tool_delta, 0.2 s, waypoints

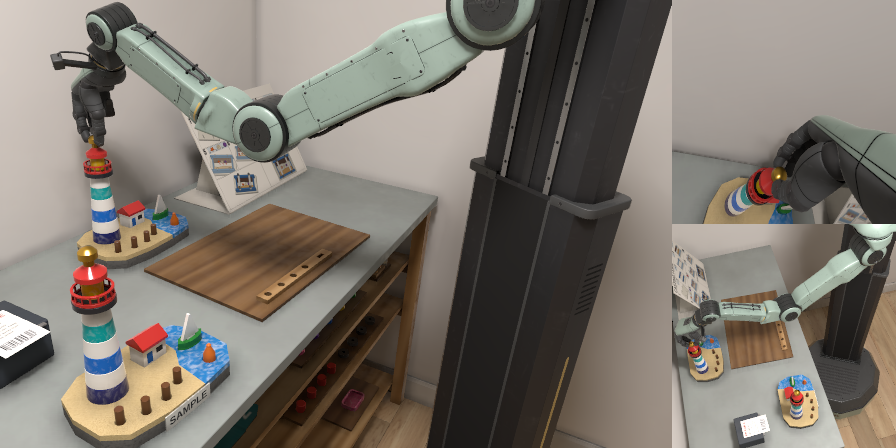R -483 360 1123, 0 100 0, -63 0 78, 14, tips 18 38 148, 32 73 150, 8 70 149, -13 48 74. Base. Camera 634, 3 43 90, 100 -6 0

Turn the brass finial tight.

R501500500500500537486t505529489i497484494m500488494r500501497 B500500500
